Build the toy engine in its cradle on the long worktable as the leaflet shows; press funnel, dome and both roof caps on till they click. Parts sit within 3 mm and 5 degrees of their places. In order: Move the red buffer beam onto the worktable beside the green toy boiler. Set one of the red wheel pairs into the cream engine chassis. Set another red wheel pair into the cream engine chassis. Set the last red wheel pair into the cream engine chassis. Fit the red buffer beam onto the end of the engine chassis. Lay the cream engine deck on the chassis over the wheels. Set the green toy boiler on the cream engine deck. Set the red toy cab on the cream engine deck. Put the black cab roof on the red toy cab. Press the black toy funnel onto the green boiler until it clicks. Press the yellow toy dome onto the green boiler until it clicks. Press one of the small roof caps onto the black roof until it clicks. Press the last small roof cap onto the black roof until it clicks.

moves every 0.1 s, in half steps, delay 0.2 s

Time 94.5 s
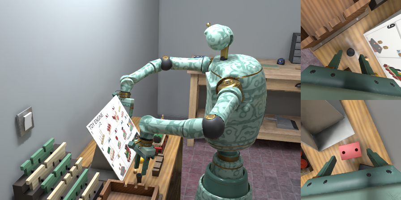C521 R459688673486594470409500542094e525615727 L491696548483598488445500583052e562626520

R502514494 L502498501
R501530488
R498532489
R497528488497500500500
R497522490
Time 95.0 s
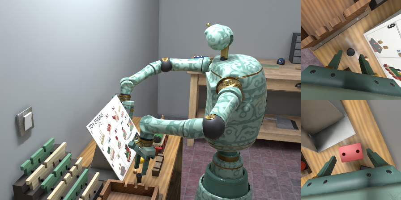C521 R459692672486594470409500542094e525617726 L491696549483598489445500583052e562626520

R498516496
hold
hold
R502498501502500501460
R502498501502500501460
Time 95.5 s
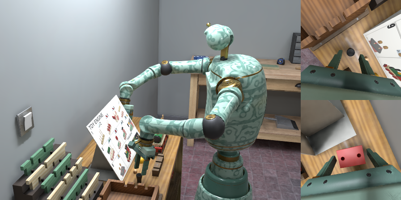C521 R458696670486594469409500542094e524622723 L491696549483598489445500583052e562626520

R500500500500500500460
R501500498500500500460
R501500498500500500490
R500500500500500500490
R500500500500500500490
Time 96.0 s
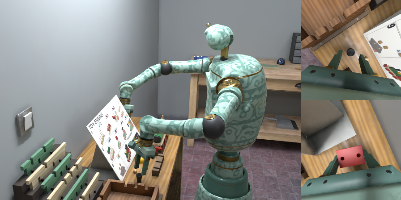C521 R458696670486594469409500542070e524621723 L491696549483598489445500583052e562626520

hold
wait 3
R502476501
R502448501
R500420500
R502404501
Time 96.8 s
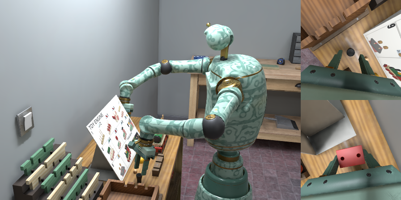C521 R458693670486594469409500542070e524620723 L491696549483598489445500583052e562626520

R502396501
R501396498
R501396498
R503398500500502500500
R506412499500508500500
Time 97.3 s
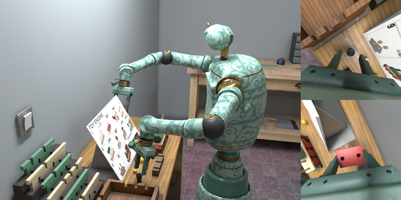C521 R458667670486594469409500542070e526605726 L491696549483598489445500583052e562626520

R515428496500516500500
R541442486500530500500
R568452476500544500500
R584464471502550501500e533432520
R591474469500550500500e533436510
